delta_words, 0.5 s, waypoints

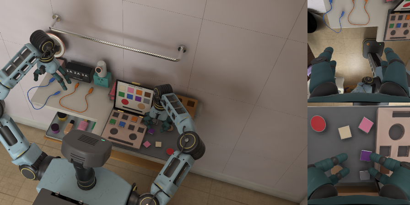R 94 1488 915, -9 96 -27, -96 -1 28, 42, tips 19 -29 113, 19 29 113, -19 29 114, -19 -29 113. L -353 1204 962, 0 100 0, 95 0 -32, 112, tips 19 66 131, 19 -66 131, -19 -66 131, -19 66 131. Base. Camera 1525, 5 81 58, 100 -6 0

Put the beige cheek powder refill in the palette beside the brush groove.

R right 61 down 7 near 5 tipaway 0 close 1t500500500i500500500m500500500r500500500 L right 0 tipaway 0 B500500500
